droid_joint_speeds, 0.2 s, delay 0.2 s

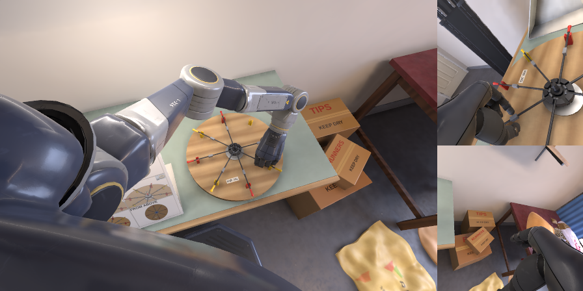R joints 91 85 -41 108 91 -102 14, 363 -402 1252, 0 0 -100, 100 0 0, 96, tips 15 -12 123, 21 106 124, 4 106 125, -13 107 122, -28 104 102. L joints -6 65 -99 31 -73 97 35, 425 25 830, -5 0 -100, 100 -3 -5, 7, tips 15 -31 124, 15 -62 126, 7 -44 73, -10 -41 64, -21 -38 58. Torso joints 663. Base. Head 25 62. Camera 92 25 1505, 42 20 -88, 42 -91 0

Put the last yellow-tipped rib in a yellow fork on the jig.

[0.00, 0.00, 0.00, 0.00, 0.00, 0.00, 0.01, 0.00, 0.000, 0.000, 0.000, 0.000, 0.000, 0.000, 0.000, 0.000, 0.000, 0.000, 0.000, 0.000, 0.000, 0.000, 0.000, 0.36, 0.22, 0.01, 0.64, 0.02, 0.13, 0.34, 1.00, 0.003, -0.019, -0.003, 0.003, 0.020, -0.005, 0.000, 0.000, 0.000, 0.000, 0.000, 0.000, -0.002, -0.005, 0.003, 0.000, 0.000, 0.000, 0.00, 0.00, 0.00]
